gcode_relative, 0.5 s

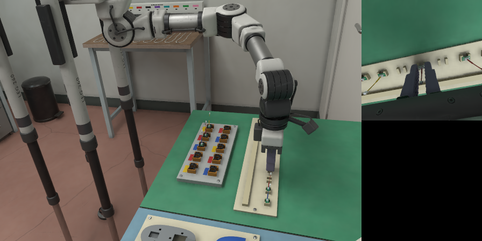R 749 -263 828, 1 0 -100, 0 -100 0, 13. Base. Camera 752 -934 1346, -29 82 -50, 95 29 -8

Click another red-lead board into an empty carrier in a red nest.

G91 G1 X-4.1 Y0.2 Z9.0 A0.0 B0.0 C0.0 S0.0
